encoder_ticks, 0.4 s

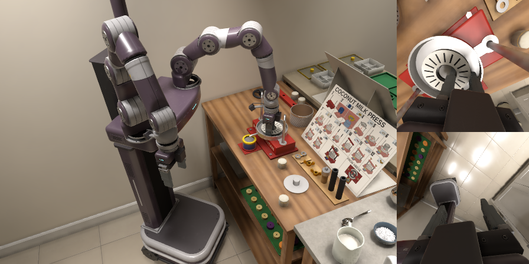R joints 31 -7 26 124 1 36 -31, 282 -320 1084, 1 0 -100, -1 -100 0, 78. L joints 13 54 16 98 0 13 -13, 431 273 845, -1 0 -100, 0 -100 0, 32. Torso joints 786. Base. Camera 741 -895 1831, -40 67 -63, 89 44 -11
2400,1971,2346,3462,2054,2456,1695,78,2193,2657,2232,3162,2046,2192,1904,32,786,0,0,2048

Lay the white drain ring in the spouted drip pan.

2400,1971,2346,3462,2054,2456,1695,78,2192,2657,2232,3162,2045,2193,1906,47,786,0,0,2048
